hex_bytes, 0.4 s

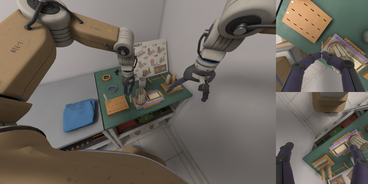R 211 320 250, 0 100 0, -95 0 32, 126, tips 0 -74 146, 0 74 147. L -52 443 364, -1 100 -2, 48 2 88, 0, tips 0 6 146, 0 -7 146. Base. Head 19 50. Camera 587, 0 77 64, 100 0 0

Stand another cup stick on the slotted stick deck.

8027F180080080080000080080080080080080067295E8487F97F7A49FFF800800800800800800800800800800800
